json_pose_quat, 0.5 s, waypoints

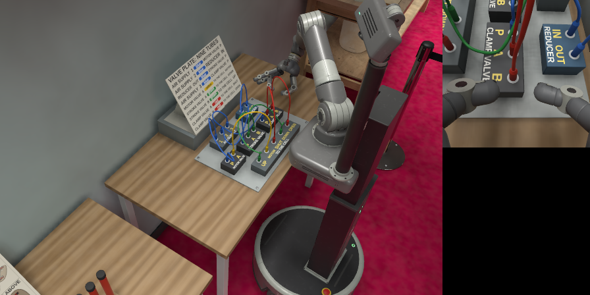R 456 -276 971, 0 76 -65, 100 1 1, 36, tips 0 -30 159, 30 124 157, 0 29 162, -30 124 157. Base. Camera -273 1207 2344, 39 -54 -74, -81 -59 0
{"arm": {"position": [0.456, -0.276, 0.971], "rotation": [0.294, -0.640, -0.646, -0.295], "gripper": 0.036, "thumb": [0.000, -0.030, 0.159], "index": [0.030, 0.124, 0.157], "middle": [0.000, 0.029, 0.162], "ring": [-0.030, 0.124, 0.157]}, "base": [0.000, 0.000, 0.000]}

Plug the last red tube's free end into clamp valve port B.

{"arm": {"position": [0.427, -0.347, 1.058], "rotation": [0.328, -0.658, -0.546, -0.402], "gripper": 0.059, "thumb": [0.000, -0.041, 0.166], "index": [0.030, 0.125, 0.156], "middle": [0.000, 0.040, 0.169], "ring": [-0.030, 0.125, 0.157]}}
